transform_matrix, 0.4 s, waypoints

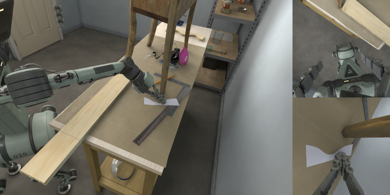R 763 -315 19, 66 -26 -70, 65 -27 71, 0. L 406 28 275, 0 0 -100, 0 -100 0, 116. Camera 421 -824 558, 34 67 -66, 92 -39 8
right matrix: 0.375 0.652 0.659 0.763 0.927 -0.266 -0.264 -0.315 0.003 0.710 -0.704 0.019; gripper: 0.000
left matrix: 1.000 0.001 0.001 0.406 0.001 -1.000 -0.002 0.028 0.001 0.002 -1.000 0.275; gripper: 0.116

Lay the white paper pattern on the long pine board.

right matrix: 0.275 0.681 0.679 0.732 0.961 -0.191 -0.198 -0.348 -0.005 0.707 -0.707 0.017
left matrix: 1.000 0.001 0.000 0.407 0.001 -1.000 -0.002 0.028 0.000 0.002 -1.000 0.275
